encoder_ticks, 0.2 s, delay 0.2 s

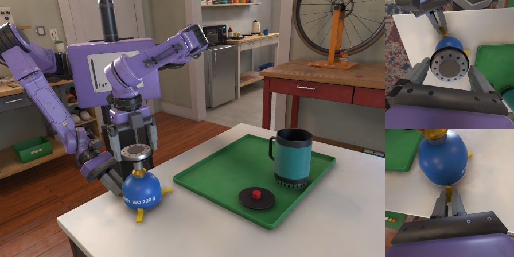R joints 118 10 21 111 158 -30 -13, 501 -45 21, 51 54 -67, 73 -69 0, 15. L joints 107 7 66 64 86 96 -141, 560 19 170, 0 0 -100, -30 95 0, 94. Torso joints 730. Camera 1281 4 506, -90 22 -37, 26 96 -6
3391,2163,2286,3316,3843,1706,1901,15,3266,2132,2804,2772,3032,3145,439,94,730

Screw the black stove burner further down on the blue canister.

3393,2161,2285,3317,3846,1705,1900,12,3259,2137,2815,2773,3020,3150,1041,94,730
